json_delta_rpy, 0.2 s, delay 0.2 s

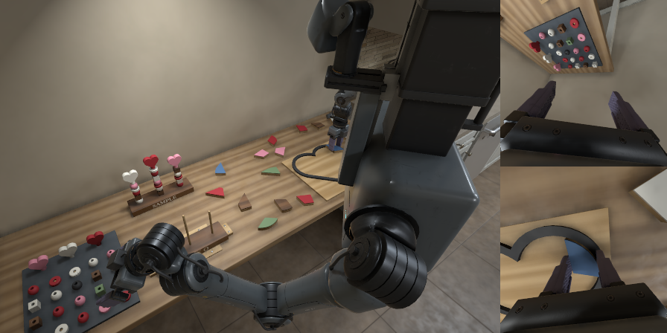R 107 -709 36, 0 0 -100, -64 -77 0, 44. L 578 332 298, 70 11 -71, -27 95 -12, 94. Base. Camera 178 566 903, 22 -74 -64, -96 -28 -1

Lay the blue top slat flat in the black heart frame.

{"right": {"grip": 0.59}}
